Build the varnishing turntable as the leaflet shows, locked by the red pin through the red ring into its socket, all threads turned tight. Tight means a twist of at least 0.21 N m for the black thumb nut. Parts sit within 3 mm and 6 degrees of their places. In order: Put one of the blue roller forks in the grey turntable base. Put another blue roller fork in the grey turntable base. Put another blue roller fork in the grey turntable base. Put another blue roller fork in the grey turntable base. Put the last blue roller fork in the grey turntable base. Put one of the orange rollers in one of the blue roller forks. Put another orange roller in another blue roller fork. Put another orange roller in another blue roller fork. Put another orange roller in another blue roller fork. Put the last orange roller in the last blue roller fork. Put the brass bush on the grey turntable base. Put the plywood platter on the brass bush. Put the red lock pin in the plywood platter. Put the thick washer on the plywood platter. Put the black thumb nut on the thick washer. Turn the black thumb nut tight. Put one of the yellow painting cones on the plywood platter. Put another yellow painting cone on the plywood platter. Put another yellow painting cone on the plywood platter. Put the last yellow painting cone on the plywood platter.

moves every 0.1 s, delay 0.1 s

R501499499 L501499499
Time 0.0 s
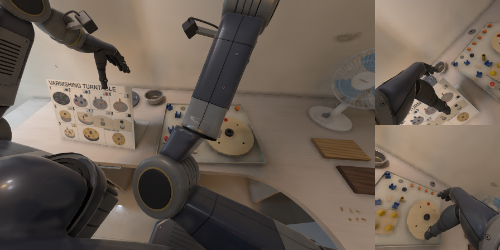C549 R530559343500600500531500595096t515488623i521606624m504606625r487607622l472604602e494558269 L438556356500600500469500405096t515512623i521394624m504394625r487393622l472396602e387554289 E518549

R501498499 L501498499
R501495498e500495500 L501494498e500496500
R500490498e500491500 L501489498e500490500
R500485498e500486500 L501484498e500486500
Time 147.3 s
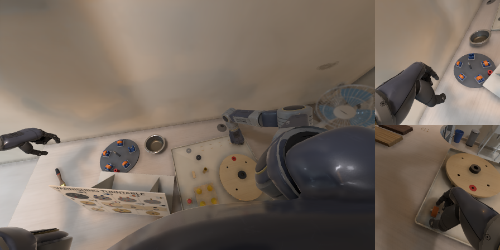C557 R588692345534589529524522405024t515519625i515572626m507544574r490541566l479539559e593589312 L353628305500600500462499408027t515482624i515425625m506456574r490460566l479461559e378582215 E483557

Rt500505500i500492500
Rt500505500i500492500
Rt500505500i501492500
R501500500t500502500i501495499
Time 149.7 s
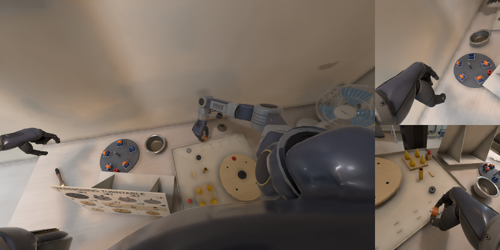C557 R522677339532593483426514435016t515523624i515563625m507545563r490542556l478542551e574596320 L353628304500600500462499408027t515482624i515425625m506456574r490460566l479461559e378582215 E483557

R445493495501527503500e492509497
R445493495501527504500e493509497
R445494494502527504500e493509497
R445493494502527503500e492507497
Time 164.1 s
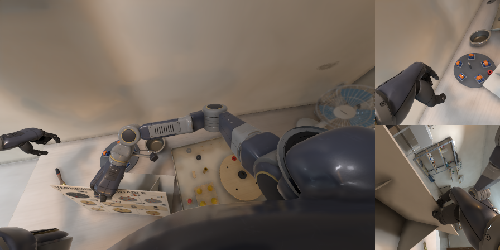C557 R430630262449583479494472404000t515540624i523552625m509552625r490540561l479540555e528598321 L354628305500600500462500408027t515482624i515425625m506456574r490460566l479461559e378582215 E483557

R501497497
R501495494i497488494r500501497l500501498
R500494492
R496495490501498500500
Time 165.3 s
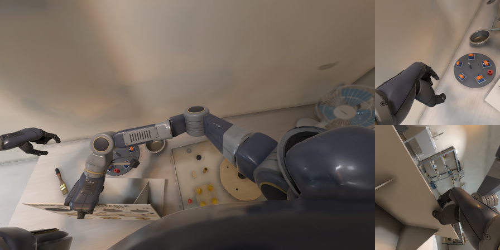C557 R417628250452583472508472404000t515540623i523553625m507552625r490543556l478542551e509594314 L354628305500600500462500408027t515482624i515425625m506456574r490460566l479461559e378582215 E483557

R494502494500498500500
R498501497
hold
hold
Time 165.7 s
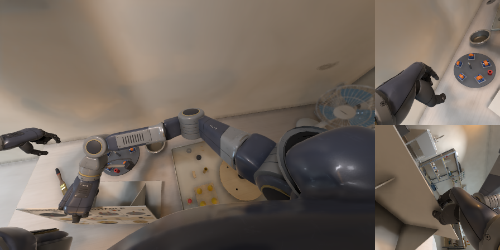C557 R415629248452583471510472404000t515540623i523553625m507552625r490543556l478542551e506594312 L354628305500600500462499408027t515482624i515425625m506456574r490460566l479461559e378582215 E483557

R501500502499500500500
R500501506498499500500
R500503511495499500500
R500504515493499500500
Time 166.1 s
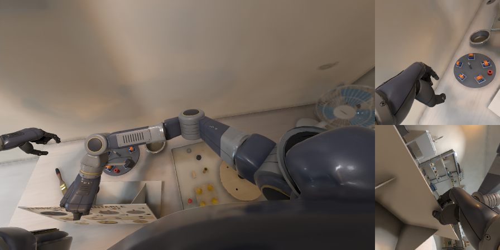C557 R415630251453582467511468406000t515541623i523553625m507552625r490543556l478542551e507595311 L354628305500600500462500408027t515482624i515425625m506456574r490460566l479461559e378582215 E483557

R500506518492498500500
R499507519492498499500
R498508518492498499500
R498508517493498500500
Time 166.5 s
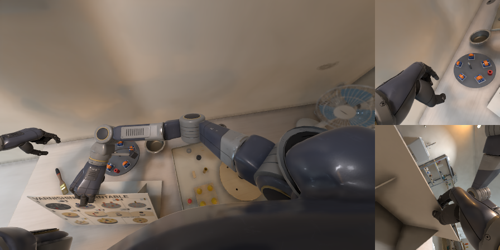C557 R414633259454577456513457411000t515540623i523553625m506552625r490543556l478542551e506598308 L354628305500600500462499408027t515482624i515425625m506456574r490460566l479461559e378582215 E483557

R498508515494498500500
R499506512494498499500
R500504508495499499500
R501503505497500500500
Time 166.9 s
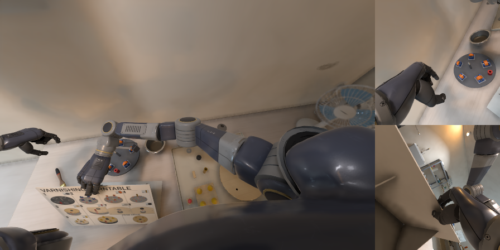C557 R413636265456573448514449415000t517540624i523553625m506552625r490543556l478542551e502597305 L354628305500600500462500408027t515482624i515425625m506456574r490460566l479461559e378582215 E483557

R501502503
R501501502499500500500
Rt501525488i498488495m499489493
hold
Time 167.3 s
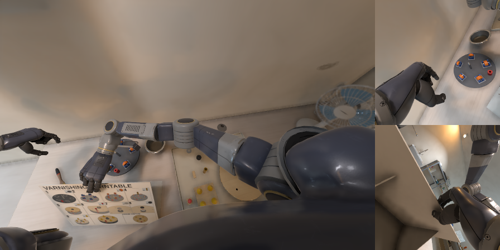C557 R413636266456572446515447417000t517540624i523553625m507552625r490543556l478542551e501597304 L354628305500600500462500408027t515482624i515425625m506456574r490460566l479461559e378582215 E483557

hold
Rm496487493
Rt500519492i498491496m497490494
Rt500507498i499497499m499497499
Rt500499500i500501500m500501500
Rt500498500i500502500m500502500
Rt500498500i500503500m501503500
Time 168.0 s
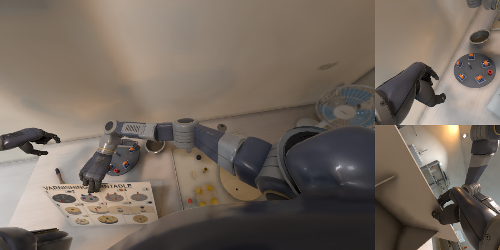C557 R413636266456572447514447416001t517538624i524554625m509553625r490543556l478542551e501597304 L354628305500600500462500408027t515482624i515425625m506456574r490460566l479461559e378582215 E483557

Rt500497500i500504500m501504500
Rt499488500i501512500m501513500r500498504l500499504
Rt499481499i501515500m499514500r500499504l500499503
Rt499486500m499513501r500498506l501498505
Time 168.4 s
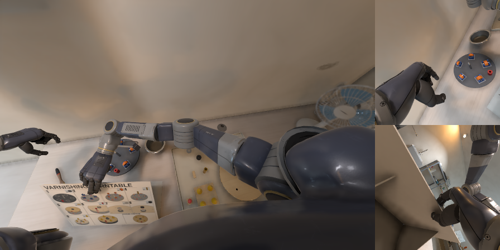C557 R413636266456572446515447417018t516530624i524563625m510563624r490542558l478541553e501597304 L354628305500600500462500408027t515482624i515425625m506456574r490460566l479461559e378582215 E483557

Rt499495500i499506500m498507501r500500504l500500503
Rm498503500r500501503l500500503
Rt500502500m498501500r500500502l500500502
Rr500500502
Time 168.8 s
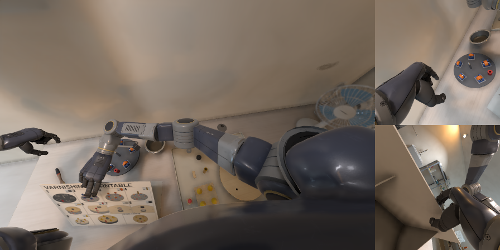C557 R413636266456572446515447417036t515521624i523572625m507572625r490541564l478540558e501597304 L354628305500600500462500408027t515482624i515425625m506456574r490460566l479461559e378582215 E483557

Rl501500501
R501498500r500499501l501500501
R501497500r500499501
R502496501r500499501l500499501
R502492504
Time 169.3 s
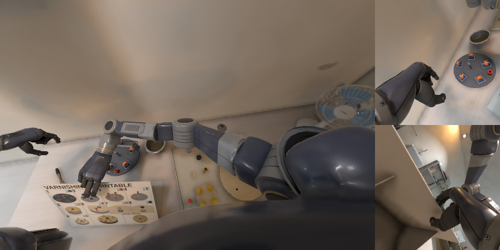C557 R413636266456572446515447416036t515521624i523572625m507572625r490540565l479540559e501597304 L354628305500600500462500408027t515482624i515425625m506456574r490460566l479461559e378582215 E483557

R502487507e498491507
R502482509
R501478511
R501478510
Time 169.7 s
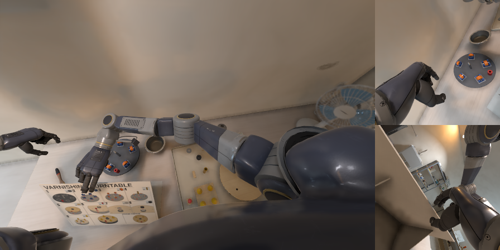C557 R413628270456572447514447416036t515521624i523572625m507572625r490540566l478539559e502593308 L354628305500600500462500408027t515482624i515425625m506456574r490460566l479461559e378582215 E483557

R501480510
R502488505
R502495501
hold
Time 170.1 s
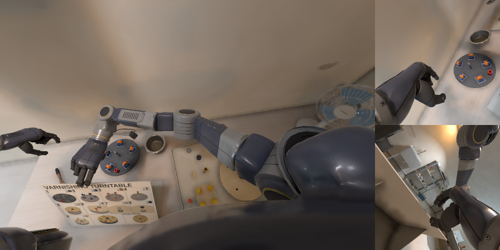C557 R413623273456572447514447416036t515521624i523572625m507572625r490540566l478539559e502591309 L354628305500600500462500408027t515482624i515425625m506456574r490460566l479461559e378582215 E483557

hold
Le498494501
Le495483499
Le493474498
Le494473498
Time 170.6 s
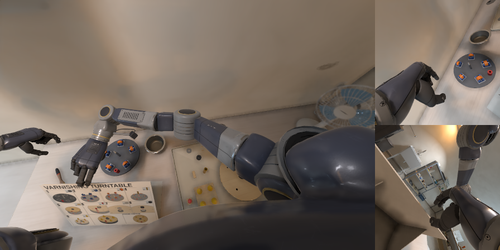C557 R413623273456572446515447417036t515521624i523572625m507572625r490540566l478539559e502591309 L354628305500600499462499408027t515482624i515425625m506456574r490460566l479461559e377575214 E483557

Le495473500
Le496474502
Le497477503
hold
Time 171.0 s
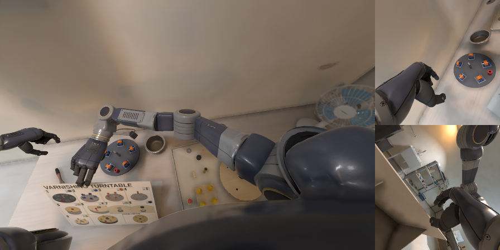C557 R413623273456572446515447416036t515521624i523572625m507572625r490540566l478539559e502591309 L354628305500600499462499408027t515482624i515425625m506456574r490460566l479461559e375564214 E483557

hold
hold
hold
Lt500501500i500498500m500500501
Lt500506501i501492501m500499509
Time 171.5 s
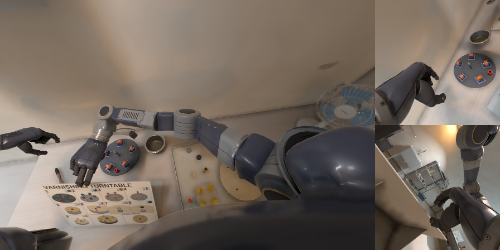C557 R413622273456572447515447416036t515521624i523572625m507572625r490540566l478539559e502591310 L354627305500600500462500408027t515482624i515424625m506456574r490460566l479461559e375563214 E483557

Lt500516501i504481501m499493529
Lt500524500i505478500m499465546
Lt500523498i506482499m501446538
Li504489498m501452518
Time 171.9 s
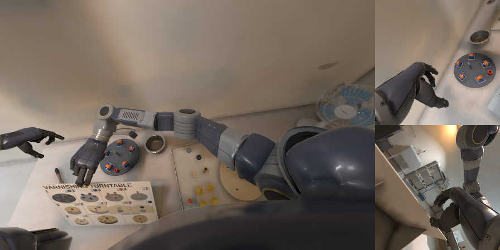C557 R413623273456572446515447416036t515521624i523572625m507572625r490540566l478539559e502591309 L354627305500600500462500408080t515507625i521399626m506424623r490460566l479461559e375563214 E483557

Lm501471503
Li501497499m500487499
Lm500494500
Lm500498500
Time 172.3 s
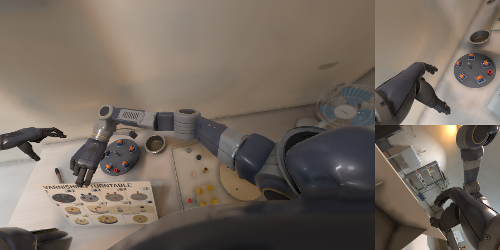C557 R413623273456572446515447416036t515521624i523572625m507572625r490540566l478539559e502591309 L354627305500600500462500408096t515512623i523394624m506394625r490460566l479461559e375563214 E483557

R503499501500501500500 L504500499500501500500t500488501i500507501m500509500
R505498505501504499500 L510501499500504500500t500484501i500512501m500512500
R509497510501509499500 L519503498500507500500t500486501i500513501m500512500
R513494516500514498500 L529506498500510500500t500488500i501511500m500512500e501503498
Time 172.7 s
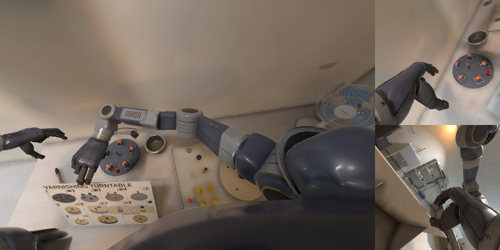C557 R414622276454573450508448415036t515521624i523572625m507572625r490540566l478539559e507593313 L358629305500600500457500410076t515497624i523406626m506405625r490460566l479461559e375564214 E483557

R518493522500519497500 L539508497500513500500t500486500i501511500m500512500e501505498
R523492528501524497500e555514520 L548511496500517500500t500488500i500510500m500512500e501506499
R527491532500527497500e560514516 L554514496500520500500t500496500i500511500m500511500e500508502
R529489534499528496500e560511510 L558514496500522500500t500498500i500505500m500505500e500509506
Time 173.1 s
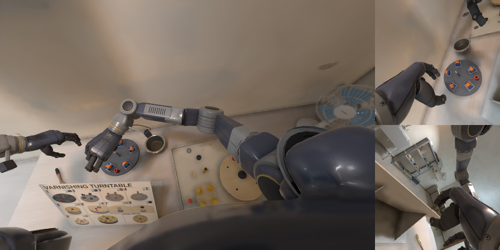C557 R422620288443576469476448418036t515521624i523572625m507572625r490540566l478539559e530599321 L377634303499600500436499423049t515484624i524420626m506421625r490460566l479461559e375566212 E483557

R530489535499529496500e558507506 L560514496500522499500t500502500i500501500m500501500e499509509
R532489535499529496500e557502503 L559515496500522499500t501496499i500502499m500502499r500500499e499509513
R534489535498529497500e555497501 L559515496500522500500t500499500i500502500m500502500r500500501e499509517
R535490535497528497500e553492499 L560515496500522500500t500497500i500502500m500502500r500500501e498510521
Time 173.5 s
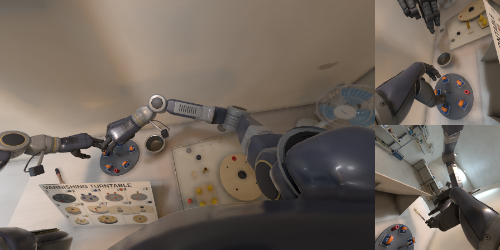C557 R435615305439579494441449437036t515521624i523572625m507572625r490540566l478539559e555601322 L402641302500600500414499449044t515483624i524424625m506424625r490460566l479461559e375570217 E483557

R537490535497528497500e550486498 L559514496500522500500t500500501e499510526
R538490534497528497500 L559514495500522499500e500511530
R540491532497528497500 L559515495500522499500e501511534
R541491531496528498500 L559515496500522500500e504513541
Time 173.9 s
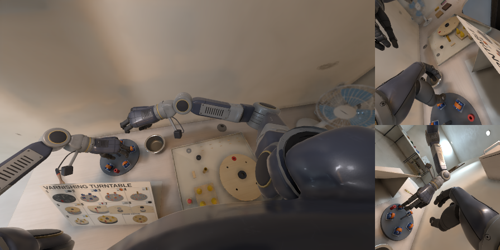C557 R451611321445582515419450470036t515521624i523572625m507572625r490540566l478539559e577594320 L427648300500600500402500480043t515483625i524424625m506425625r490460566l479461559e374574230 E483557

R543490530496528498500 L559515496500522500500t500500499e507512546
R544490530496528498500e525522467 L560515496500521500500e511513550
R545491529496528499500e518527464 L559515495500521500500e517515551
R547491527496528499500 L559514495501522499500e523516552
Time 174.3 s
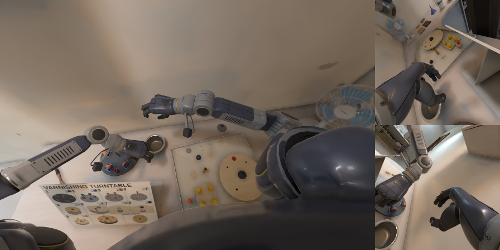C557 R470607335455584531413451509036t515521624i523572625m507572625r490540566l478539559e589601307 L453655298499600499401499512043t515482624i524424625m506425625r490460566l479461559e379580251 E483557

R548491526496528499500 L559515496501522499500e529516553
R549492524496528500500 L558515496500522500500e537517553
R549492522496528500500 L558515496500522500500e544516551
R550491520496528500500 L559515496500522499500e550515547
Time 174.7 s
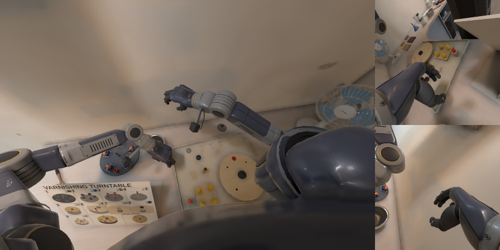C557 R494603347472586543428452550036t515521624i523572625m507572625r490540566l478539559e593609293 L481662297499600499413500548043t515483624i524424625m506425625r490460566l479461559e395587274 E483557

R551492517496528501500 L559515495500522499500e556515542
R552492515496528501500 L559514495501521499500e561513536
R552492513496528501500 L558514495501521500500e565511530
R552492511496528502500 L556514495501521500500e569509523
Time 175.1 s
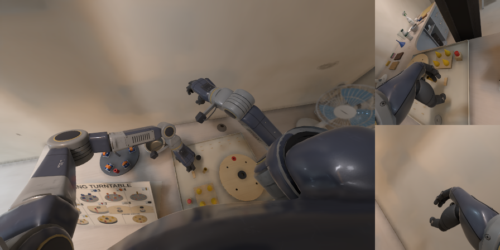C557 R515600353486588546452453574036t515521624i523572625m507572625r490540566l478539559e593612285 L504668295499600499430500571043t515483624i524424625m506425625r490460566l479461559e421592290 E483557

R553492508496528503500 L551513495500520499500e566506515
R552492506497528503500 L543511495500516499500e558504508
R551492504497528502500 L533508496501512499500e547503503
R549492501497528502500 L523505497501509499500
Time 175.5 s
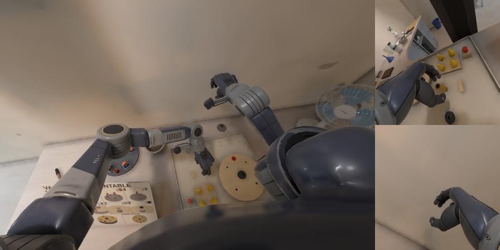C557 R538596357500589545489455589036t515521624i523572625m507572625r490540566l478539559e593613283 L522673294499600499450500586043t515483624i524424625m506425625r490460566l479461559e446594295 E483557

R544492499498526503500 L513503498500506499500
R537494498499522503500e501496505 L505501499
R528495497499517502500e504495506 L500500499501500500500
R520497497499512501500e503495505
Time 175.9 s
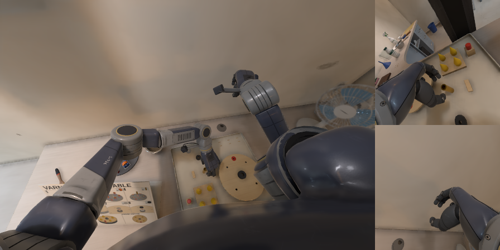C557 R555593356510590542521457588036t515521624i523572625m507572625r490540566l478539559e594612284 L526674294500600499454501589043t515483624i524424625m506425625r490460566l479461559e452594294 E483557

R511498498499507500500e501497504
R505499498e499498502
R500499498499501500500
hold
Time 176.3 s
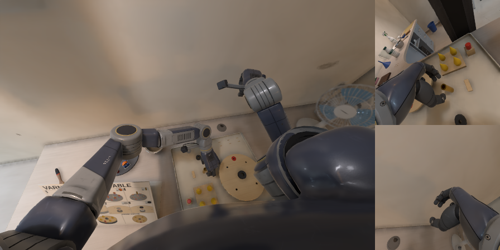C557 R559592356513591540527458586036t515521624i523572625m507572625r490540566l478539559e594612285 L526674294500600500454500589043t515483624i524424625m506425625r490460566l479461559e451594294 E483557

hold
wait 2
R498500498 L499499499
L498499499
hold
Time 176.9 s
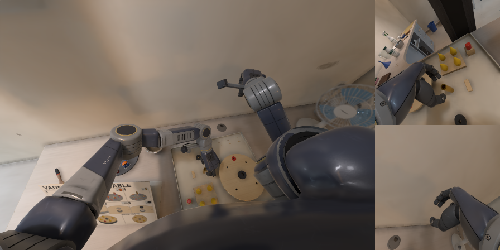C557 R558593356513591540527458587036t515521624i523572625m507572625r490540566l478539559e594611285 L526674294500600500454500589043t515482624i524424625m506425625r490460566l479461559e451594295 E483557

R498499499
hold
Lt500499500i500502500m500501500
L499504498t500495500i500505500m500505500
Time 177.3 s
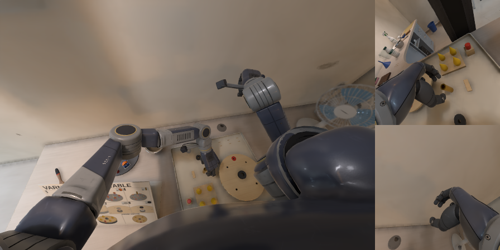C557 R558593356513591540527458587036t515521624i523572625m507572625r490540566l478539559e594611286 L526674294500600500454500589043t515482624i524424625m506425625r490460566l479461559e451594294 E483557

L499510498i500505500
L500514499i500505500m500505500
L500514499t500497500i500505500m500505500
L500512499t500497500i500505500m500505500
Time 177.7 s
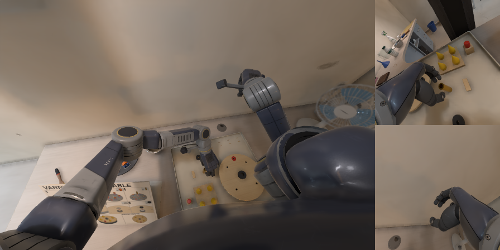C557 R558593356513591540527458587036t515521624i523572625m507572625r490540566l478539559e594611286 L526679294500600500454500589032t515478624i524431625m506431625r490460566l479461559e453597293 E483557

L499509499t500497500i500505500m500505500
L499505499t500497500i500505500m500505500
Lt500496500i500505500m500505500
Lt500496500i500506500m500505500
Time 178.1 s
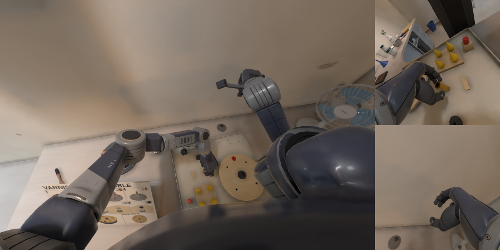C557 R558593356513591540527458587036t515521624i523572625m507572625r490540566l478539559e594611286 L526682294500600500454500589022t515474624i524437626m506437625r490460566l479461559e454598292 E483557

Lt500496500i500506500m500505500
Lt500496500i500506500m500505500
Lt500501500i500501500m500505500
L499500499t500497499i499503499m500501499r500500499
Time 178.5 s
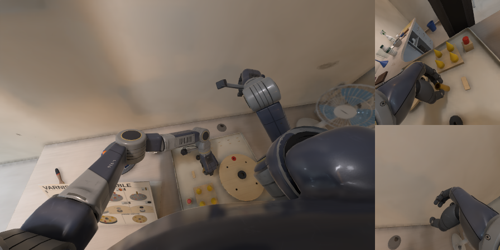C557 R558593356513591540527458587036t515521624i523572625m507572625r490540566l478539559e594611286 L526682294500600500454500589014t515471625i524442626m506442626r490460566l479461559e454598292 E483557

L499500499t500492498i499504498m500502498r500500498l500500499
L499495499t501489498i499505498m500502498r500500497l500500497
L499487499t501491498r500500497e496492505
L493482500500499500500m500504498r500500497l501500497e486489507
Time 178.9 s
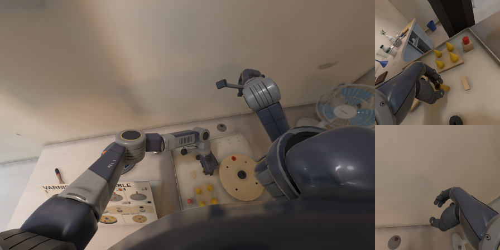C557 R558593356513591540527458587036t515521624i523572625m507572625r490540566l478539559e594611286 L526681294500600500454500589013t515470624i524443626m506442625r490460564l479461557e453597293 E483557

L483479502500497500500i499506498m500505498r500500497e474490506
L467481504500495500500t501490497r500500497l501499498e460493503
L453485507500492500500t501489497i498507498m500506498r500500497l500500498e448494499
R499499498 L444488509500491500500l500500498e442494493
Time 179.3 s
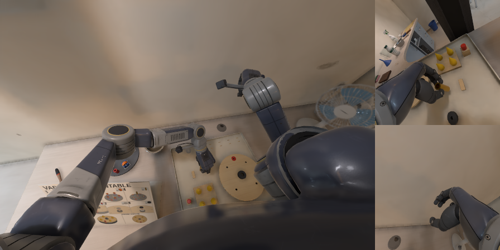C557 R558593356513591540527458587036t515521624i523572625m507572625r490540566l478539559e594612285 L515673295500600500449500586012t515470624i524443626m506442625r490460560l479460554e436594294 E483557

L441488509500491500500r500499497l500500498e442494487
L440488509499490500500l500499498e445493482
L439489510499490501500e448491478
L439489510500490501500e453490476
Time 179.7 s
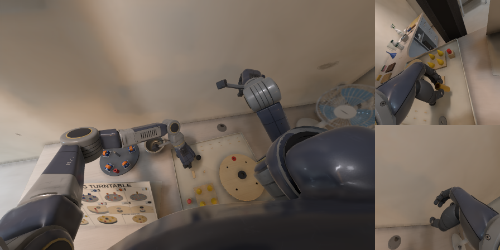C557 R558593356513591540527458587036t515521624i523572625m507572625r490540566l478539559e594612285 L490668300501600500437500577012t515470624i524443626m507443625r490459557l479459552e411590286 E483557

L439490510500491500500r500499499l500499499e457490473
L438490510500491500500e462490472
L439490510500490500500e467489472
L439490510499490501500r499498499e472489473
